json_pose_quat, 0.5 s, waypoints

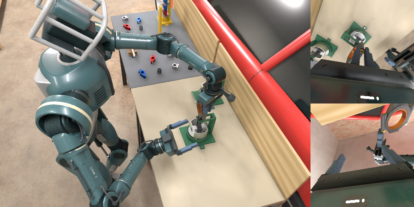R 487 -71 236, 88 30 37, -33 94 2, 110. L 559 41 259, -1 -2 -100, -69 -73 2, 13. Base. Camera 392 -715 1170, -5 65 -76, 100 9 0
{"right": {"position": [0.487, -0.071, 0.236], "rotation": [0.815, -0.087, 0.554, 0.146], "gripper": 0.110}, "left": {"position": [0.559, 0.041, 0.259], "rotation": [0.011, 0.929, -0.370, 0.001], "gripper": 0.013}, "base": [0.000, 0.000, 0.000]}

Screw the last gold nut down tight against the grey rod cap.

{"right": {"rotation": [0.816, -0.087, 0.553, 0.145]}, "left": {"position": [0.555, 0.044, 0.259], "rotation": [0.006, 0.557, -0.830, 0.002], "gripper": 0.008}}
